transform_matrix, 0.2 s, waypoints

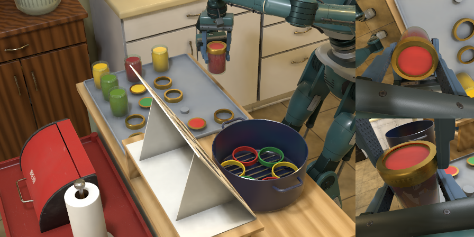R 501 -56 161, 26 95 -19, 97 -26 1, 67. L 499 -61 207, 1 1 -100, 82 -57 1, 71. Base. Camera 1271 1411 1141, -31 -74 -60, -91 41 -5
right matrix: 0.038 0.965 0.258 0.501 0.189 -0.261 0.947 -0.056 0.981 0.012 -0.192 0.161; gripper: 0.067
left matrix: 0.572 0.820 0.011 0.499 0.820 -0.572 0.007 -0.061 0.013 0.005 -1.000 0.207; gripper: 0.071
base: 0.000 0.000 0.000

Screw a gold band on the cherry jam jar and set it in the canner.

right matrix: -0.012 0.998 -0.056 0.501 0.189 0.058 0.980 -0.054 0.982 0.001 -0.189 0.167; gripper: 0.055
left matrix: 1.000 0.022 0.014 0.498 0.022 -1.000 0.006 -0.062 0.014 -0.006 -1.000 0.206; gripper: 0.058
